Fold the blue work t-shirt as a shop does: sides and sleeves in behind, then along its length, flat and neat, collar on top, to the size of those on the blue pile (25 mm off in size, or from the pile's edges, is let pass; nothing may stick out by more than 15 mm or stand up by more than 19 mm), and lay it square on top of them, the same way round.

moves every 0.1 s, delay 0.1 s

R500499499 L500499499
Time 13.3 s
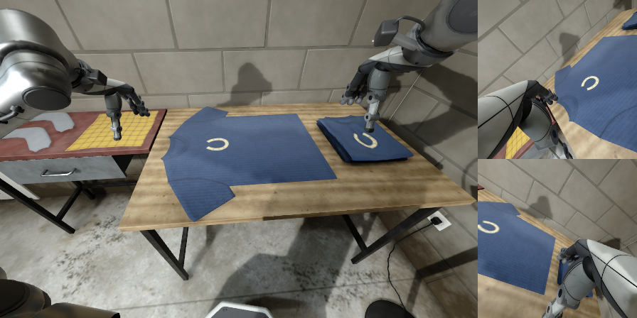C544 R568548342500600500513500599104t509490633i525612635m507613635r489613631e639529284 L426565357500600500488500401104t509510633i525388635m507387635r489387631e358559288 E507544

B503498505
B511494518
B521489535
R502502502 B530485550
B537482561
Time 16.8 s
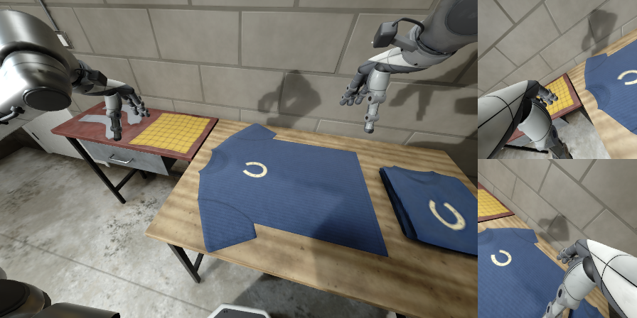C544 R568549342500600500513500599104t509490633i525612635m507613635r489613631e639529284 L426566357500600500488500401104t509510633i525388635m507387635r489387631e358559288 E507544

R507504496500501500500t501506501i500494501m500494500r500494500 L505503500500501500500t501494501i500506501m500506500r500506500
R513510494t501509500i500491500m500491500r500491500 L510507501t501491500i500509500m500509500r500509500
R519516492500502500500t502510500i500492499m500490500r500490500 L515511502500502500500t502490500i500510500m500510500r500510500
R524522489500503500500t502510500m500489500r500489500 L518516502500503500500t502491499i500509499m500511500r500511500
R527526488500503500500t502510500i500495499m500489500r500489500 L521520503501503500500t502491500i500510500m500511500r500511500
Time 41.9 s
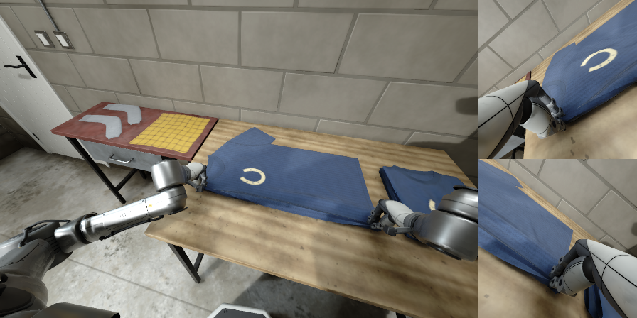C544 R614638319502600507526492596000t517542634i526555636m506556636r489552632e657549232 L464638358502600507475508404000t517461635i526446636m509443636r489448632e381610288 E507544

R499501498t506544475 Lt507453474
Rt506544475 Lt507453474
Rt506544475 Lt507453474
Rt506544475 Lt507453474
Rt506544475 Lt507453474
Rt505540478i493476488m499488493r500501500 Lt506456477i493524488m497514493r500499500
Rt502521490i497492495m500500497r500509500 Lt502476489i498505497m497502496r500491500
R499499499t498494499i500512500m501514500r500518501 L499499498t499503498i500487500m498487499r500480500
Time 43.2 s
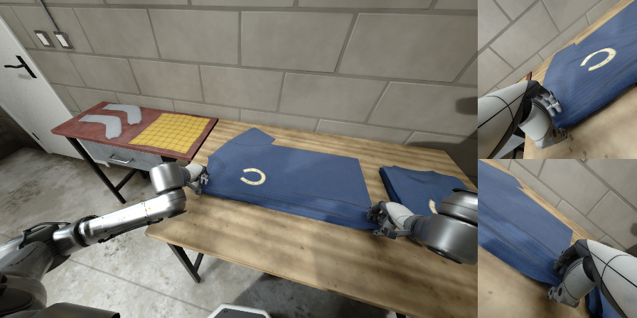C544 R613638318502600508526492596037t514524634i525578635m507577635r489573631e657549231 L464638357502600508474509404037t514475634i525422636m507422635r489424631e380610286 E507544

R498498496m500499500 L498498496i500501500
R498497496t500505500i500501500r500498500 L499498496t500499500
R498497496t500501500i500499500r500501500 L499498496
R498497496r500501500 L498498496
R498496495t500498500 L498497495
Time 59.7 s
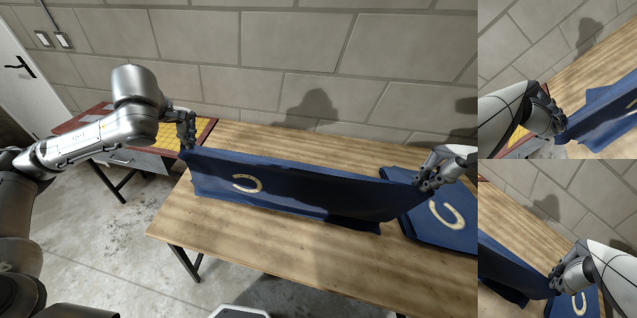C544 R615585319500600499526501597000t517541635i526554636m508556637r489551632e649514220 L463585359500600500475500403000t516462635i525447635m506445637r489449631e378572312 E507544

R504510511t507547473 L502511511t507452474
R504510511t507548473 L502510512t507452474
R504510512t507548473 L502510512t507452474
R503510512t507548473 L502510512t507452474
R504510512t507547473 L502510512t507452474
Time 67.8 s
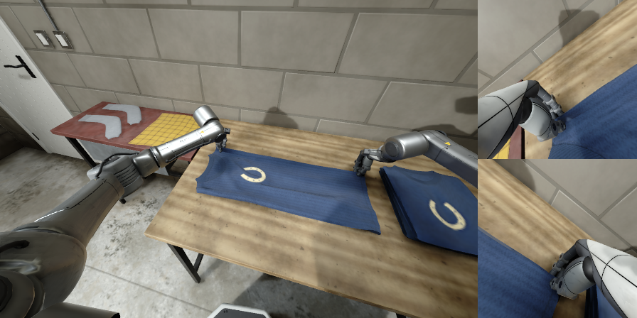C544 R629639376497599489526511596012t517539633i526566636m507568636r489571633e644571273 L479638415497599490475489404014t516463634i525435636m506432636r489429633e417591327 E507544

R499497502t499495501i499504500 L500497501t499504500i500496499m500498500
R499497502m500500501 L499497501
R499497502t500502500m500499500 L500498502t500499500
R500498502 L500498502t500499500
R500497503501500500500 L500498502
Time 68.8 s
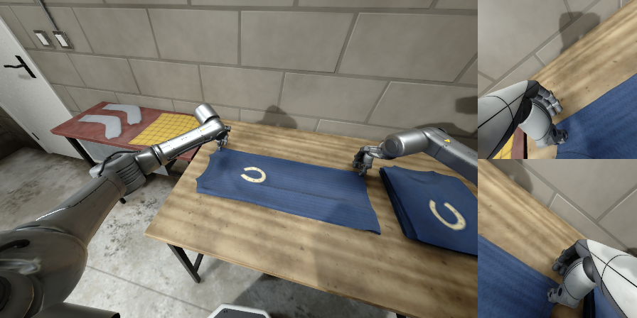C544 R630637379498600492525509596036t514525634i525577636m506576635r489577632e643571275 L480636419498600492475492403036t514475634i525423635m506423635r489423631e418590328 E507544

R500486502502500500500 L499487501
R499482500503500500500 L499482500502500499500
R499479498503500499500 L499478499503500499500
R498474496504500499500 L498475496504500499500
R498477495503500499500 L498478495503500499500
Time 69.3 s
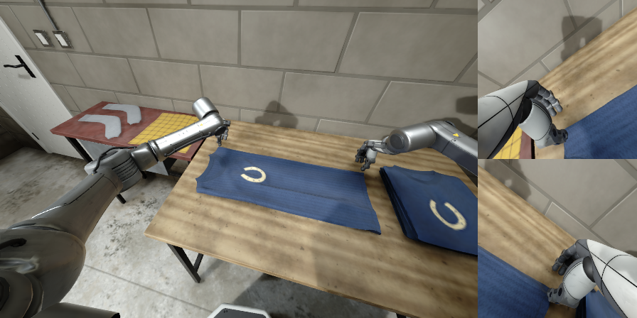C544 R630629381499600497525504597036t514525634i525577636m506576635r489577632e645567273 L480628420499600497475497403036t514475634i525423635m506423635r489423631e416587329 E507544

R499487496502500499500 L498488497
L499497499501500500500
hold
hold
hold
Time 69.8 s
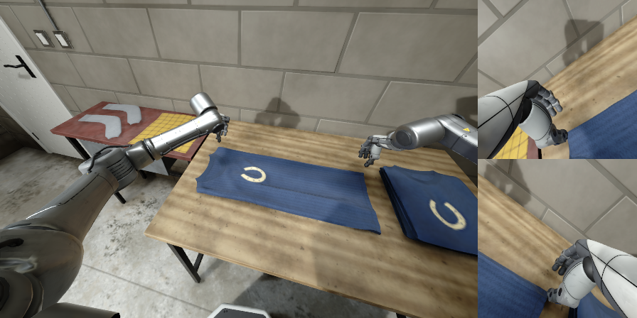C544 R630623380500600500526500597036t514525634i525577636m506576635r489577632e646565271 L480623419500600500475500403036t514475634i525423635m506423635r489423631e414586329 E507544

hold
R498498498 L498499498
hold
hold
hold
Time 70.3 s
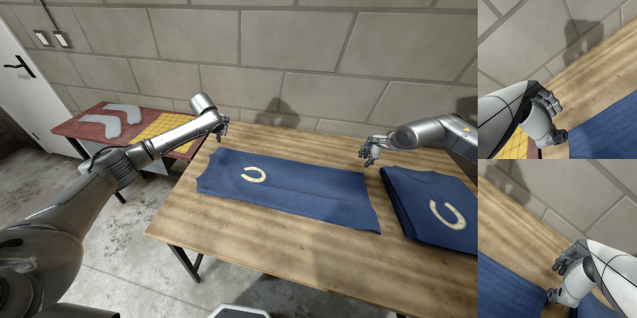C544 R630623380500600500526500597036t514525634i525577636m506576635r489577632e646565271 L480623419500600500475500403036t514475634i525423635m506423635r489423631e414586329 E507544

R499498499 L499498499
R499493499e498498503 L499493499e503492502
R499487499e498491503 L499487499e503486501
R499480499e498484504 L499481499e503480501
R499476499e498480504 L499477498e503478502
R499471499e498478504 L499471499e503476502
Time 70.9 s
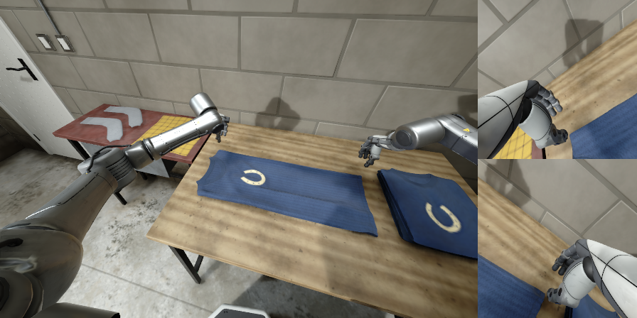C544 R630623380500600500526500597036t514525634i525577636m506576635r489577632e646566271 L480623419500600500475500403036t514475634i525423635m506423635r489423631e413587329 E507544

R499472499e498478503 L499472499e503476502
R499475499e498479504 L499476499e503477502
R499479499e498482504 L499480499e503480501
R499479499e498483504 L499479499e504480501
R498479499e498481504 L499479499e504479501
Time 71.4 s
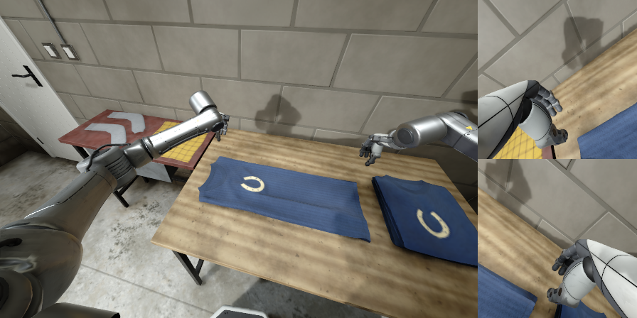C544 R630622380500600500526500597036t514525634i525577636m506576635r489577632e646565271 L480622419500600500475500403036t514475634i525423635m506423635r489423631e413586329 E507544

R498476499e498479504 L499476499e503477501
R499477499e498480504 L499478498e503478501
R499477499e498480504 L499477499e504478501
R499477499e498480504 L499477499e504478501
R499476499e498480504 L499477499e503477502
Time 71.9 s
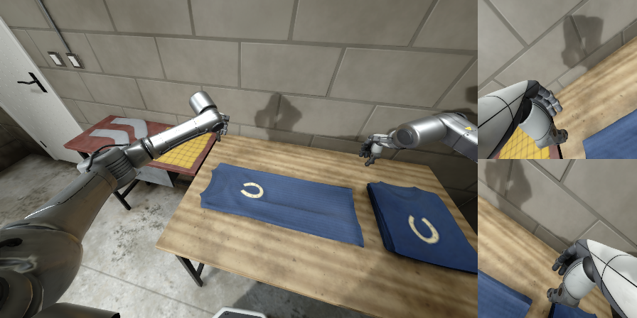C544 R630622380500600500526500597036t514525634i525577636m506576635r489577632e646566271 L480622419500600500475500403036t514475634i525423635m506423635r489423631e413586329 E507544

R499477498e498481504 L499479498e503479501
R498481498e498483504 L499482499e504480501
R498487499e497487504 L499487499e504485500
hold
hold
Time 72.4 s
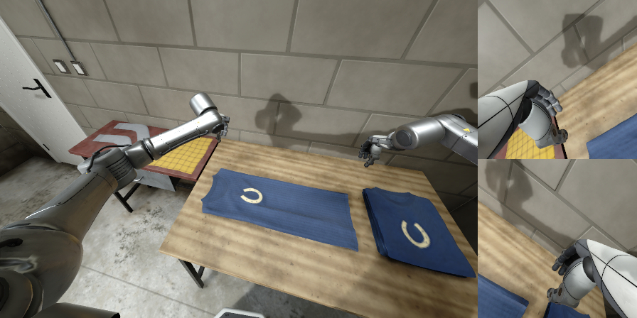C544 R630623380500600500526500597036t514525634i525577636m506576635r489577632e646566271 L480623419500600500475500403036t514475634i525423635m506423635r489423631e413586329 E507544

R499499499
L498498499
hold
hold
B498495507
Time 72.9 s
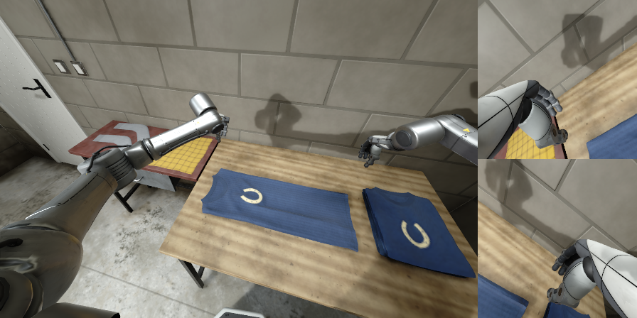C544 R630623380500600500526500597036t514525634i525577636m506576635r489577632e646565271 L480623419500600500475500403036t514475634i525423635m506423635r489423631e413586328 E507544

B496487518
B493477532
B491468543
B489459554
B487452563
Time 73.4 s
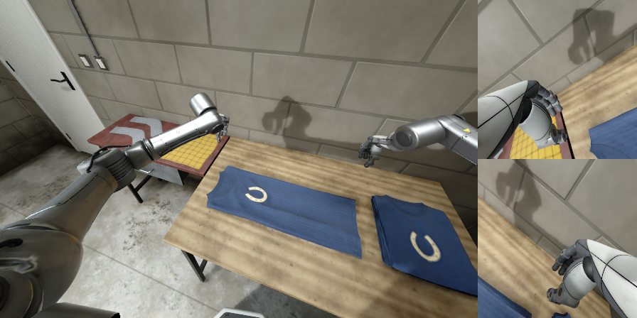C544 R630623379500600500526500597036t514525634i525577636m506576635r489577632e646565268 L480623419500600500475500403036t514475634i525423635m506423635r489423631e414586331 E507544

B486448570
B486445574
B486442577
B486442578
B486444576
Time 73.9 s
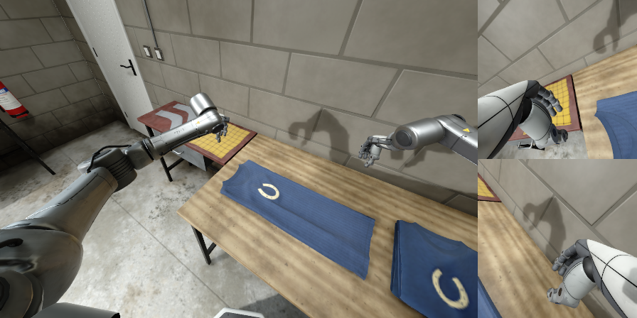C544 R630623380500600500526500597036t514525634i525577636m506576635r489577632e645565268 L480623419500600500475500403036t514475634i525423635m506423635r489423631e414586333 E507544

B487448570
B487453564
B489459555
B491467545
B493476532
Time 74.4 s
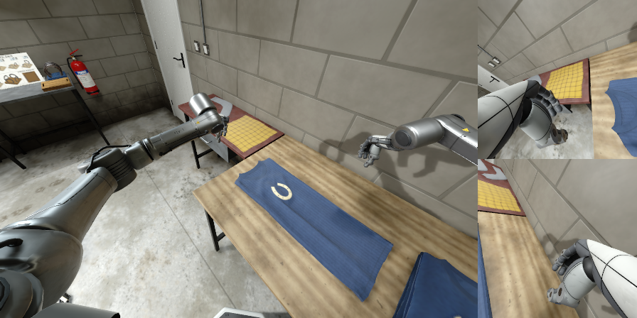C544 R629623380500600500526500597036t514525634i525577636m506576635r489577632e645565270 L479623419500600500475500403036t514475634i525423635m506423635r489423631e413586331 E507544

B495486520
hold
hold
hold
hold
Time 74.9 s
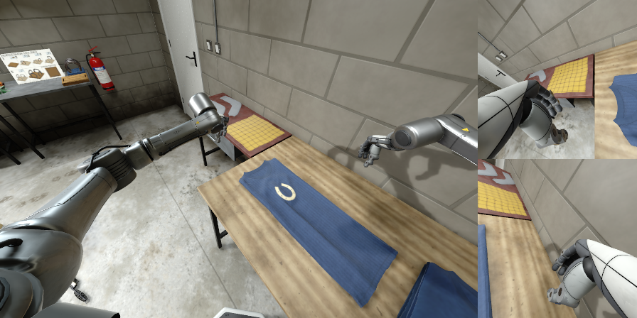C544 R629623380500600500526500597036t514525634i525577636m506576635r489577632e646565271 L479623419500600500475500403036t514475634i525423635m506423635r489423631e413586328 E507544

hold
R500499498 L500498498
R498499499500500501500
R492499500501501503500
R485500501502503508500
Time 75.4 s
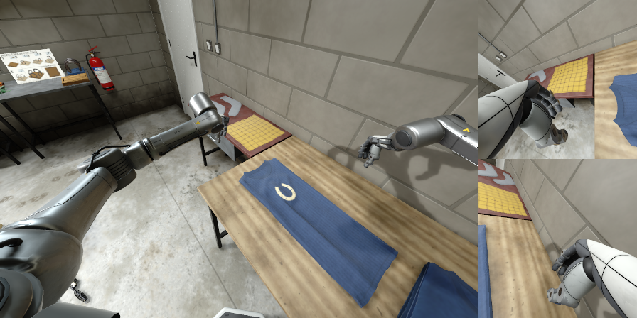C544 R629624380499600500526500597036t514525634i525577636m506576635r489577632e646565271 L479623419500600500475500403036t514475634i525423635m506423635r489423631e413586329 E507544

R478500501502506513500
R471500501502508519500e497507503
R464499502503510524500e497508503
R459497503503513529500e496513502
R454493504502516535500e495517502
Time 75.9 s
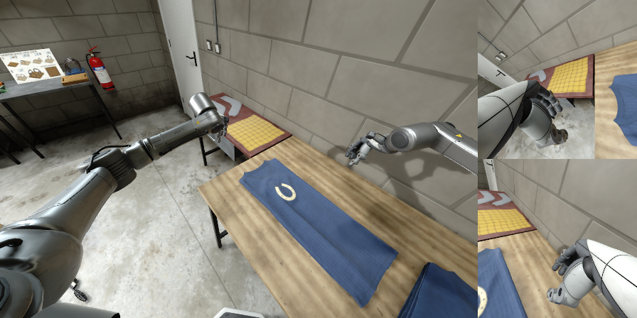C544 R614624381467594506538507592036t514525634i525577636m506576635r489577632e646568271 L479623419500600500475500403036t514475634i525423635m506423635r489423631e413586328 E507544

R453488505500518540500e495518501
R454484505497521545500e494520501
R458479506495524549500e494522499 L499499499
R464475507492526553500e493523498
R473473509488528558500e493524497
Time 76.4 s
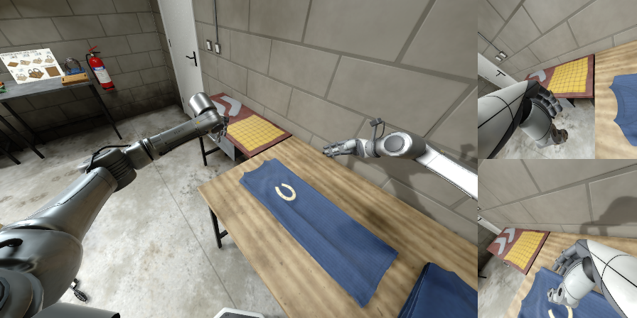C544 R588614386415545528549548572036t514525634i525577636m506576635r489577632e644576269 L480623419500600500475500403036t514475634i525423635m506423635r489423631e413586328 E507544

R484472510484529562500e492526496
R496477511480530565500e491529494
R510482513477531568500e490529493
R522490513474531572500e490528492
R531498513472531573500
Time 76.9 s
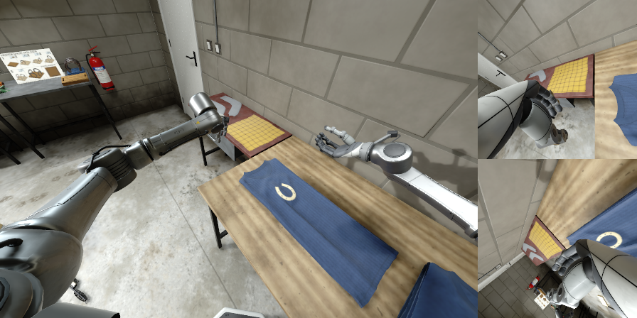C544 R587599394440468574485594530036t514525634i525577636m506576635r489577632e641589266 L480623419500600500475500403036t514475634i525423635m506423635r489423631e413586328 E507544

R538507512473530571500
R540514510475529566500
R538520508476527560500
R534522506477525552500
R529525504478523545500e499498505
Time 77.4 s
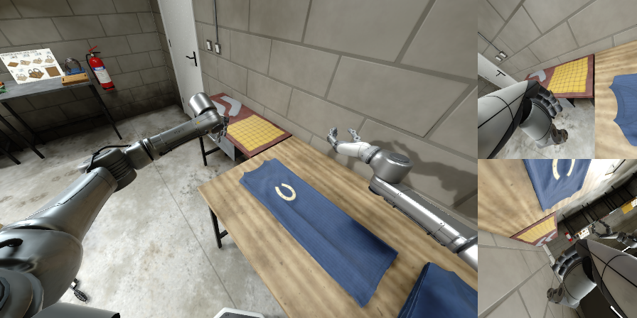C544 R611607402524491597409534525036t514525634i525577636m506576635r489577632e638598262 L480623419500600500475500403036t514475634i525423635m506423635r489423631e413586329 E507544

R522528500477521540500e499497507
R511533495475519535500e499495508
R503533491474517531500e500492510
R494535486474514529500e500492510
R487535481474511527500e500492509
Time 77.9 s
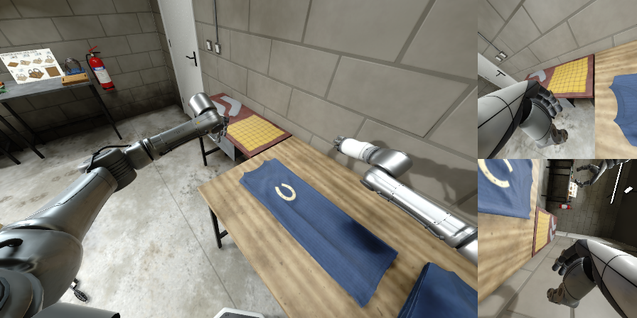C544 R620626400540555573416490554036t514525634i525577636m506576635r489577632e638596264 L480623419500600500475500403036t514475634i525423635m506423635r489423631e413586329 E507544

R481532476473509525500e500492509
R476528473474507522500
R473524471475506520500
R472519471476504518500
R472514471478502516500
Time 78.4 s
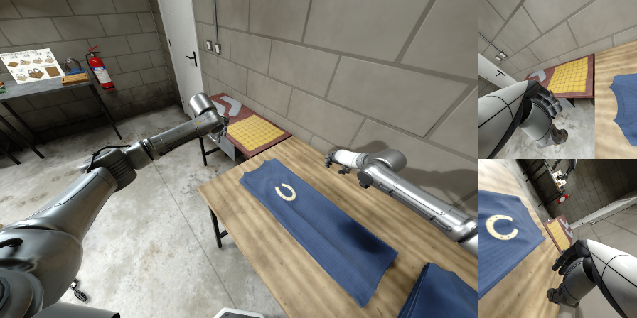C544 R608645385517593533431487571036t514525634i525577636m506576635r489577632e639593266 L480623419500600500475500403036t514475634i525423635m506423635r489423631e413586328 E507544

R474509473481501513500
R477507475483501511500
R480504478486500509500
R484501482489500507500
R488500487492500505500
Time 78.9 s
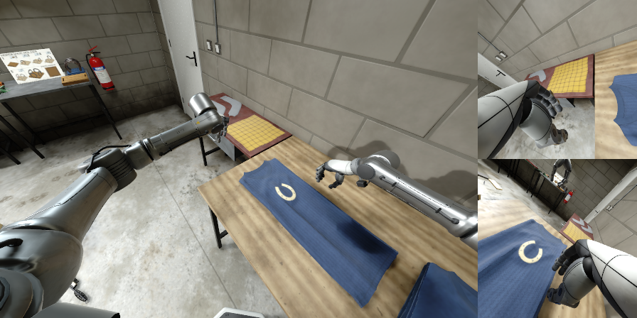C544 R595650370496600502434496575036t514525634i525577636m506576635r489577632e640590268 L480623419500600500475500403036t514475634i525423635m506423635r489423631e413586328 E507544

R492499492495500503500
R496499496497499502500
hold
R500499499500500500500
hold
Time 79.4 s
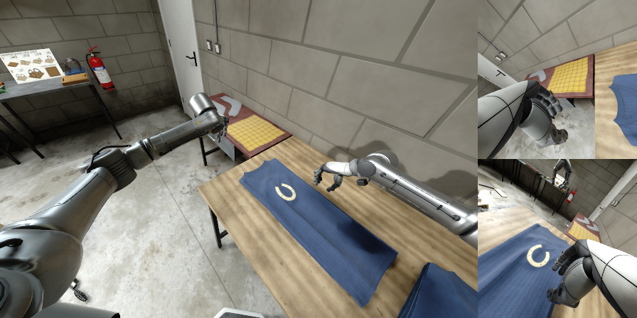C544 R592650367492600495434498575036t514525634i525577636m506576635r489577632e639589269 L480623419500600500475500403036t514475634i525423635m506423635r489423631e413586328 E507544

Rt500499500i500501500m500501500r500501500 Lr500499500
Rt499496500i500504500m500505500r500504500 L502500495500499500500t499504500i500496500m500496500r500496500
Rt499492500i500508500m500508500r500508500 L506501491500498500500t499507500i500493500m500493500r500492500
R499500499t499491500i500509500m500509500r500509500 L513502485500497499500t499509500i500491500m500491500r500491500
R500501499 L518503479500495499500
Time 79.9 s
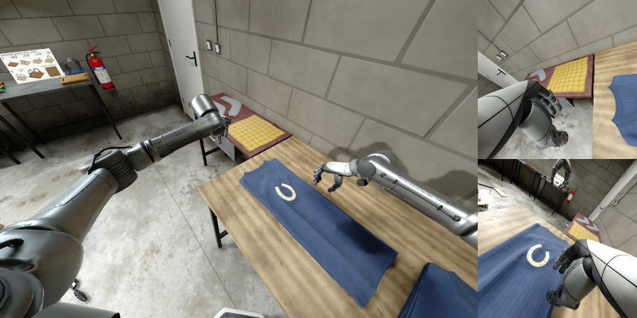C544 R592650367492600495434498575047t513519634i525583636m506583635r489583632e640589268 L482624417500600500477500403046t514480634i525418636m506418635r489417631e414587328 E507544

R500502499 L523505474500494499500
R500502500 L526506471500493499500
R499502500 L528508469500492499500
R499501500 L528509469500492499500
R500502499 L528510469500493499500
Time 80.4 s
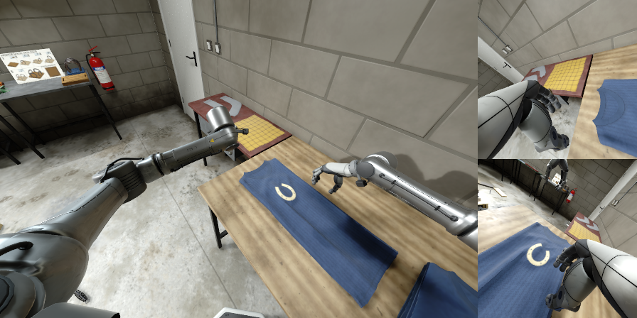C544 R592652368492600495434498575056t513515634i525587636m506587635r489587632e639590269 L495627403502600501490501401055t513485634i525413635m506414635r489413631e419594326 E507544

R500502499 L528509469500493499500
R499503499 L528509469500492499500e523513497
R499503500 L528511470500492499500
R499503499 L528511471500492499500
R499502499 L527511470500492499500
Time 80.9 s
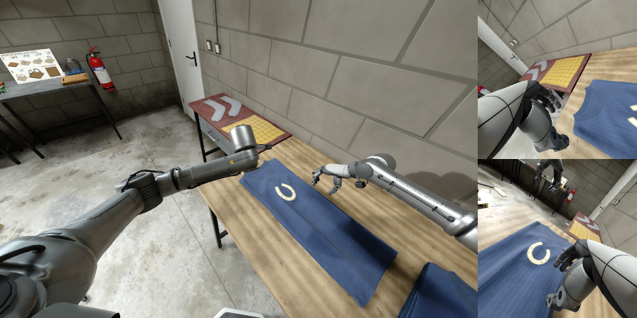C544 R592654368492600495434498575056t513515634i525587636m506587635r489587632e638591269 L511633387504600502504502400055t513485634i525413635m506413635r489413631e429603323 E507544

R499502499 L528511470500491499500
R499503499 L528511470500491499500
R499503499 L529512469500491500500e532511492
R499503500 L530512467500490500500e535510490
R499502500 L532512465500489499500e539511487
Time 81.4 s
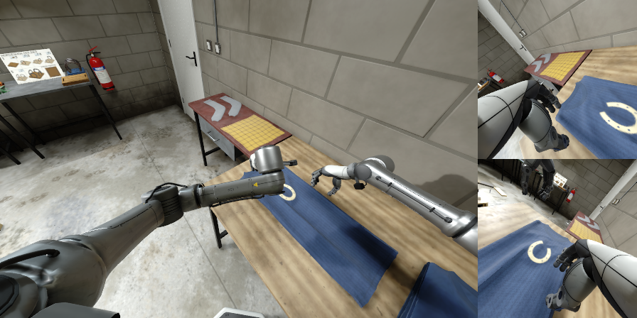C544 R592656368492600495434498575056t513515634i525587636m506587635r489587632e638592269 L526639372505600503521502402055t513485634i525413635m506413635r489413631e445611318 E507544

R499502499 L534512463500488499500
R499503498 L534513463500488499500
R499503499 L535513463500488499500
R499504499 L533514466500489499500e538499486
R499504500501500499500 L530516469500490499500e531489498
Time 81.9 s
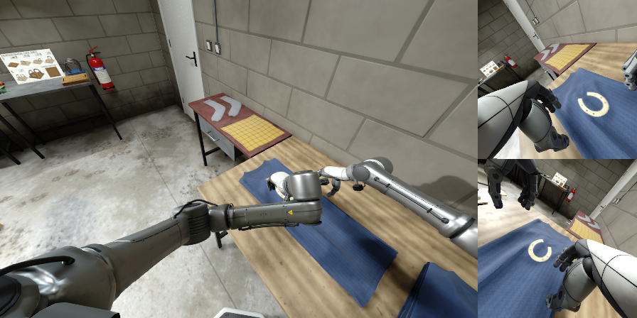C544 R592658368492600495434498575056t513515634i525587636m506587635r489587632e637593270 L545647353507600505542501409055t513485634i525413635m506413635r489413631e466618309 E507544

R498505500 L525517474501491499500e526486503
R498507499 L521519479500492500500e523487502
R499508499 L515521487500495500500e518488502
R500510499 L511523493500497499500e512490502
R499514499 L506526498e507491504
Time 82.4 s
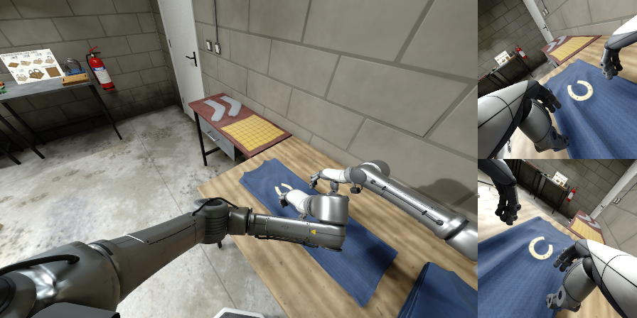C544 R592662369493600496434498575056t513515634i525587636m506587635r489587632e635595270 L557658342506600507554503416055t513485634i525413635m506413635r489413631e479612308 E507544

R498519499 L503529501e506490506
R499519499 L501526502e505489507
R500514499 L500519501e505490506
R499508499 L500511499e504493504
L499503499
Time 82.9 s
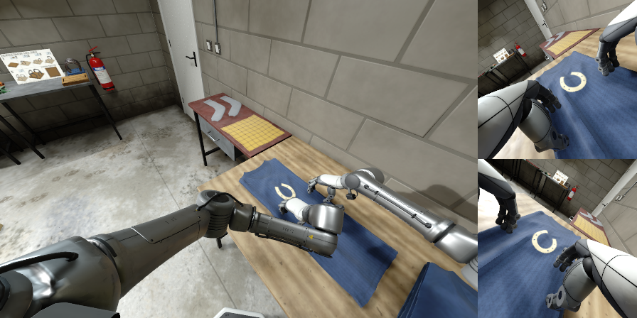C544 R592671368493600496434498575056t513515634i525587636m506587635r489587632e633599270 L559671343506600507555502417055t513485634i525413635m506413635r489413631e482608311 E507544

hold
hold
hold
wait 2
R499499500
hold
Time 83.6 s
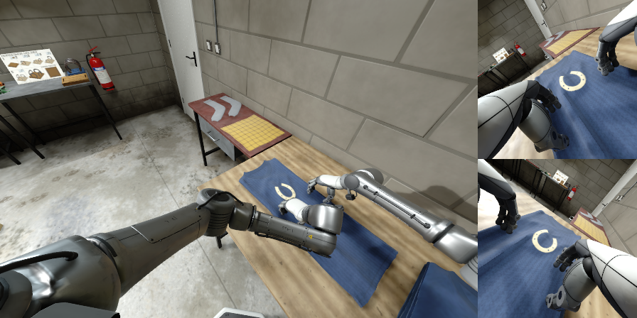C544 R592671368493600496434498575056t513515634i525587636m506587635r489587632e632599270 L559671343507600507555502416055t513485634i525413635m506413635r489413631e482607311 E507544

hold
R498502499 L499503500
R498506498 L500507500e506495500
R498508498 L501509500e507493501
R497508498 L501508501500500500500e507494501
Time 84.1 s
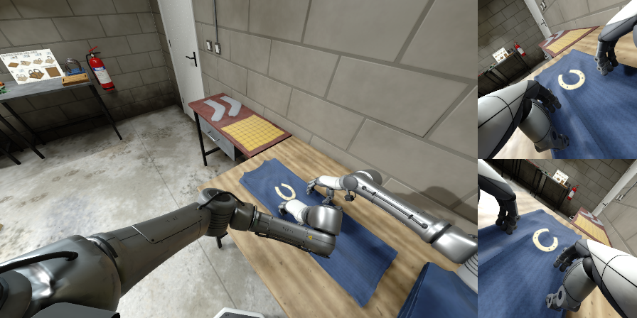C544 R592674368493600496434498575056t513515634i525587636m506587635r489587632e632600270 L559674343507600507555502416055t513485634i525413635m506413635r489413631e483607311 E507544

R496509498 L500508501e506496500
R497508498 L500507501e506496500
R498504498 Le504497500
L499500499
hold
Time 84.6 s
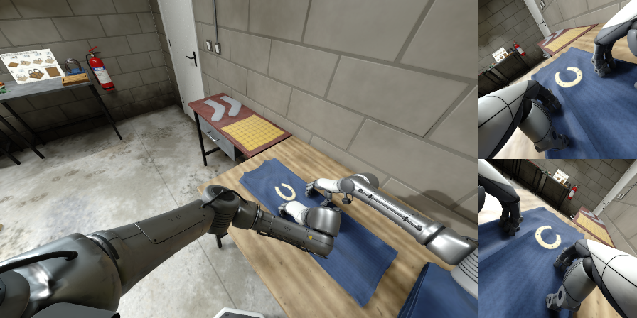C544 R591677368493600496434498575056t513515634i525587636m506587635r489587632e630602270 L560677344506600506555502416055t513485634i525413635m506413635r489413631e485604312 E507544

hold
R499500498 L499500499
R499502498 L499501499
R499503499 L499501499
R498503499 L499501499
R498503499
R499504498 L499501500
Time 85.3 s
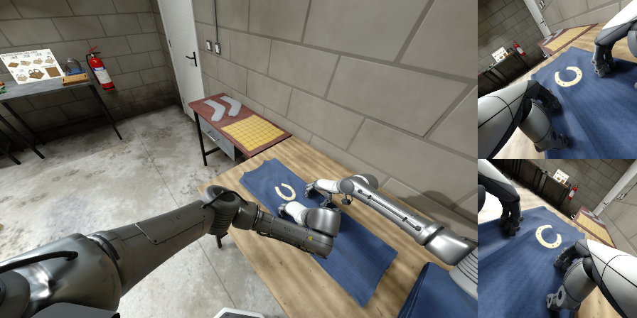C544 R591678368493600496434498575056t513515634i525587636m506587635r489587632e630603271 L560678344506600506555502416055t513485634i525413635m506413635r489413631e485605312 E507544

L499501500
Ri499500500
L499501499
L499502499t500501499
Rt500501500m501500501
Ri500499499
Lm500499500
Rt500501501m500500501
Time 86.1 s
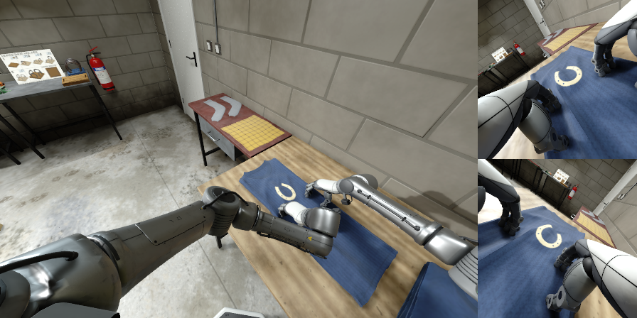C544 R592679369493600496434498575055t513515634i524586635m507587635r489587632e630603271 L560679344506600506555502416056t513485633i525413635m506413635r489413631e486605312 E507544

Lt500500501
Rt501504500i500497500m500497500r500496500 Lt500497501i500504500m500503500r500504500
Rt501505500i500496501m500495500r500495500 L499502500t501495501i500505500m500504501r500505500
Ri500496501r500495500 L499502500i500505500m500505500r500505500
Rt501505500i500496500m500495500r500494500 Li500505500m500505500r500505500
R498504499i500495500m500495500r500494500 Lt501495500i500505500m500505500r500505500
Rt501505500i500495500m500495500r500494499 Li500505500m500505500r500505500
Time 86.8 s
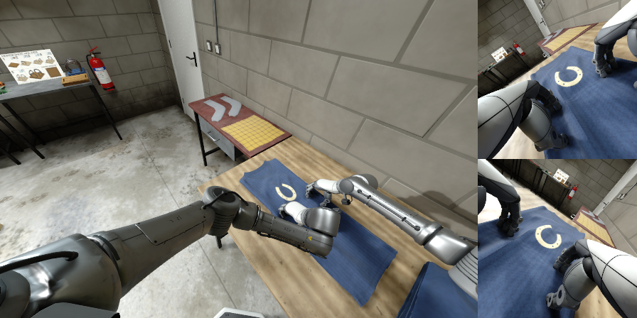C544 R592679369493600496434498575050t513516634i524581636m507583635r489582632e630603272 L560679345507600506555502416049t513483634i525419636m506417635r489418631e486605312 E507544

Ri500495500m500495500r500494499 Lt501495500i500506500m500505500r500505500
Rt501506500i500495500m500495500r500494500 Lt501494500i500506500m500505500r500505500
Ri500495500m500495500 Li500506500m500505500r500505500
Rt501506500i500495500m500495500r500495500 Lt501494500i500506500m500504501r500505500
Rt501507500i500495500m500495500r500495500 Lt501493500i500506500m500504501r500505500
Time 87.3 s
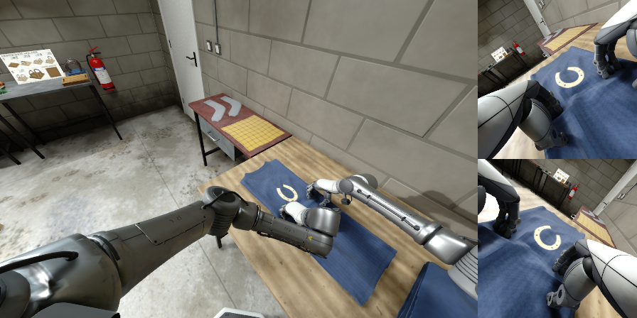C544 R592679369493600496434499575041t513518634i524574636m507576635r489572632e630603272 L560678344507600506555501416039t513481635i525427636m507425635r489427631e486605312 E507544

Rt501507500i500494500m500495500r500495500 Lt501493500i500506500m500505500r500505500
Rt501508500i500494500m500496501r500495500 Lt501492500i500507500m500506500r500505500
R499503498t501508500i500494500m500496501r500494500 Lt501492500i500507500m500505500r500505500
Rt501509499i500494499m500495500r500494500 Lt501491499i499507499m500505500r500505500
R499504499t502509500i500494500m500494500r500494500 Lt502491499i499508499m500505500r500506500
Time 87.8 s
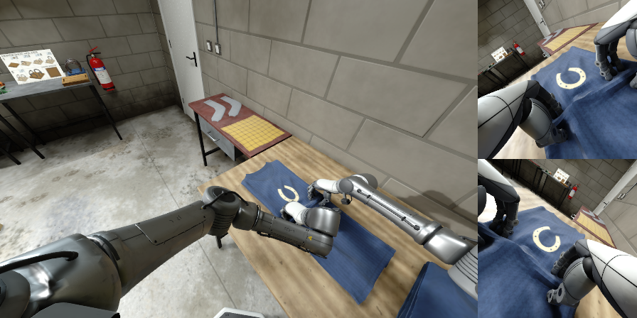C544 R592678369493600496434499575029t514522635i525566636m507569636r489565632e630603272 L560678345507600506555501416025t514475635i525436636m507432635r489435632e486605312 E507544

Rt501509500i500494500m500495500r500494500 Lt501491499i500507499m500505500r500506500
Rt501503500i500494500m500495500r500494500 Li500506500m500505500r500506500
Ri500493499m500495500r500494499 Lt500498500i500506499m500505500r500506500
Ri500493499m500495500r500493499 Li499507499m500505500r500506500
Ri500493499m500495500 Lm500505500r500506499
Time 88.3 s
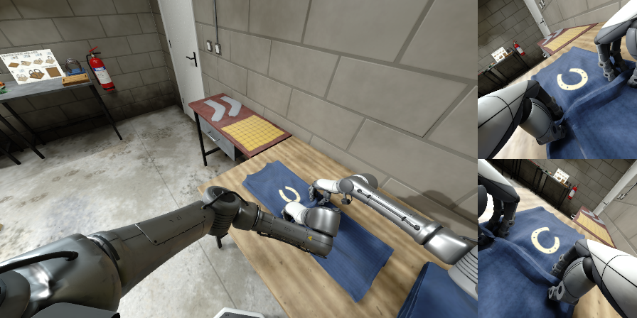C544 R592678369493600496434498575018t514526635i525558636m507561635r489556632e630603272 L560678345507600506555502416012t515469635i525444636m507439635r489443632e486605312 E507544

Rm500495500 Lm500505500
Rm500495500 Lm500506500
Rm499495500 Lm500506499
Rt502515497i499495498m499498498 Lt502486497i499505498m500503498
Rt504532491i496486494m499493496 L500502498t504469489i496514494m499507495
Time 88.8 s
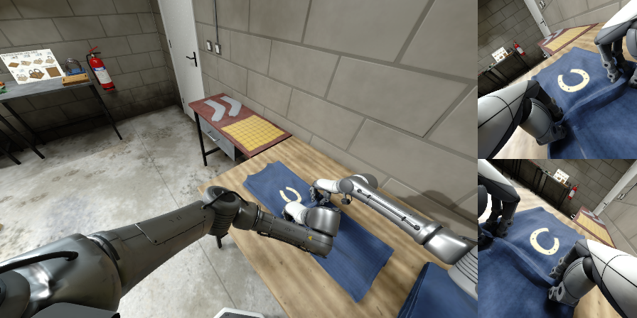C544 R592678369493600496434498575012t514525635i525552635m507555636r489552631e630603272 L560678345506600506555502416009t515471635i525447635m507445636r489449631e486605312 E507544

Rt506546481i493479489m499489494 Lt506455480i494522489m499511493
R498504498t506547478i492478488m499488494 Lt506454477i494524487m499512493
Rt506546477m499487493 L498502500t506455477i496525486
Rt506546477 Lt506454477i493525486m496513494
Rt506546477m501487493 Lt506454477
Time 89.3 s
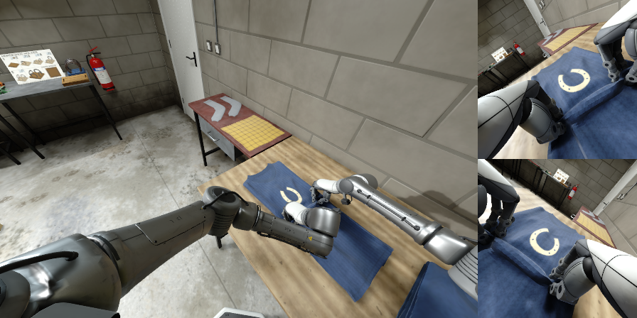C544 R592679369493600496434498575003t516532634i525550634m505553635r489552632e630603272 L560678344507600506555502416002t516465634i525448635m509446634r489447632e486605312 E507544

Rt506547477m497487493 Lt506454477
Rt507547477m497486493 Lt506454477m496514493
Rt506547477 Lt507453476m496515493
Rt507547477 Lt507453476
R499504498t507547477 Lt507453476
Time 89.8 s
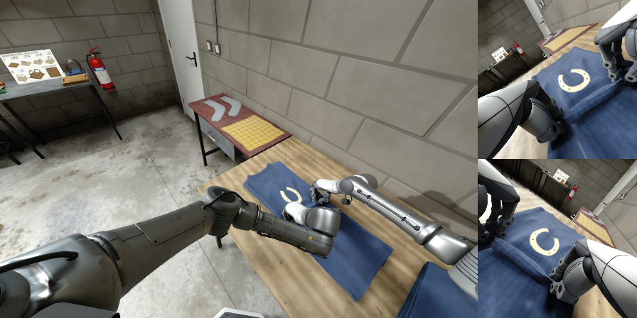C544 R592679369493600496434498575002t516533634i525550634m508552635r489553632e630603272 L560678345507600506555502416002t516465634i525448635m508446636r489447632e486605312 E507544

Rt507547477 Lt507453476m498516492
Rt507547477 Lt507453476
Rt507547477 Lt507453476
Rt507547477 Lt507452475
Rt507547477 L499502500t507452475
Rt507547477 Lt507452475
Rt507547477 Lt507452475
Rt507547476i492478487 Lt507452475
Rt507547476 Lt507452475
Rt507547476 Lt507452475
Rt507547476 Lt507452475
